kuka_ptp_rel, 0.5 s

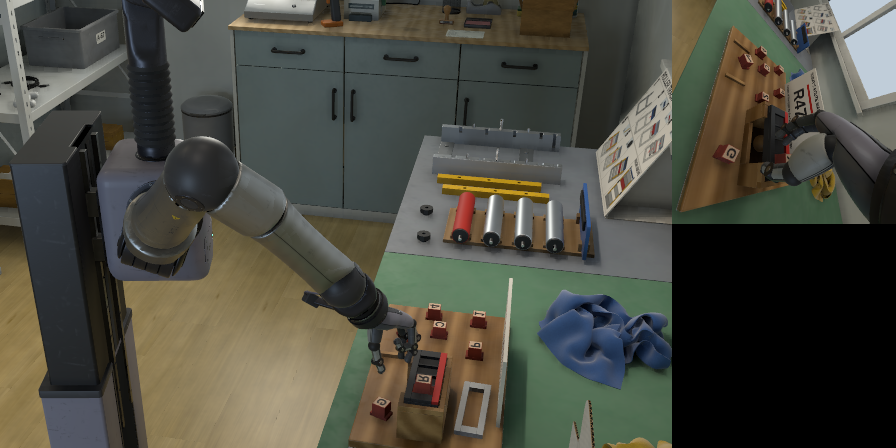R joints 158 40 -3 131 47 6 -119, 432 -190 134, 10 -10 -99, 77 63 1, 37, tips 13 14 104, 20 64 105, 5 64 105, -9 34 55. Torso joints 766. Base. Camera 329 -1302 951, 1 89 -46, 100 -1 0

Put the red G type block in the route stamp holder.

PTP_REL {A1 -12.04, A2 8.33, A3 4.42, A4 -2.96, A5 -10.90, A6 0.06, A7 -7.69}
